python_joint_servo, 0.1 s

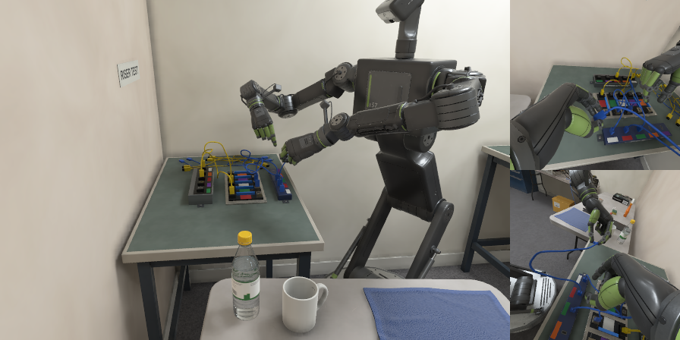R joints 23 59 -10 107 102 -88 -23, 377 -273 198, -28 20 -94, 54 84 2, 16, tips 15 25 124, 15 69 126, 6 43 75, -10 40 66, -21 39 60. L joints 89 25 -108 108 -140 26 -69, 431 -116 187, -24 -65 -72, -94 35 0, 12, tips 14 -31 125, 24 -59 125, 6 -59 125, -10 -43 56, -22 -42 50. Torso joints 458. Base. Camera 1169 700 553, -55 -76 -35, -81 59 -1
right.servo_j([0.405, 1.029, -0.171, 1.872, 1.774, -1.541, -0.396])
right.gripper.move(0.016)
right.move_thumb(0.015, 0.025, 0.124)
right.move_index(0.015, 0.069, 0.126)
right.move_middle(0.006, 0.043, 0.075)
right.move_ring(-0.010, 0.040, 0.066)
right.move_little(-0.021, 0.039, 0.060)
left.servo_j([1.562, 0.432, -1.887, 1.890, -2.438, 0.455, -1.212])
left.gripper.move(0.012)
left.move_thumb(0.014, -0.031, 0.125)
left.move_index(0.024, -0.059, 0.125)
left.move_middle(0.006, -0.059, 0.125)
left.move_ring(-0.010, -0.043, 0.056)
left.move_little(-0.022, -0.042, 0.050)
torso.move(0.458)
base.move(0.000, 0.000, 0.000)

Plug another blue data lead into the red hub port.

right.servo_j([0.396, 0.972, -0.128, 1.856, 1.809, -1.488, -0.471])
right.move_thumb(0.015, 0.024, 0.124)
right.move_index(0.015, 0.069, 0.125)
left.servo_j([1.572, 0.411, -1.916, 1.820, -2.353, 0.372, -1.230])
left.gripper.move(0.000)
left.move_thumb(0.015, -0.044, 0.121)
left.move_index(0.023, -0.053, 0.123)
left.move_middle(0.006, -0.052, 0.122)
left.move_ring(-0.010, -0.043, 0.055)
left.move_little(-0.021, -0.041, 0.051)
